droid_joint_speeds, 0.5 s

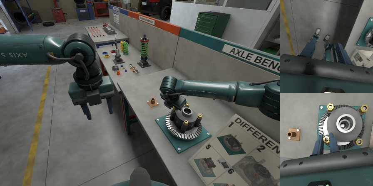R joints 82 27 -100 85 -123 85 -68, 562 -183 155, 32 -34 -88, -74 -67 -1, 16. L joints 111 40 -103 117 -75 84 -85, 386 133 310, 0 0 -100, 36 -93 0, 58. Torso joints 503. Base. Camera 114 0 621, 77 0 -64, 0 -100 0

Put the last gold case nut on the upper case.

[-0.03, -0.01, -0.01, -0.01, -0.02, -0.03, 0.01, 1.00, 0.00, 0.00, 0.00, 0.00, 0.00, 0.00, 0.00, 0.47, 0.000, 0.000, 0.000, 0.000]
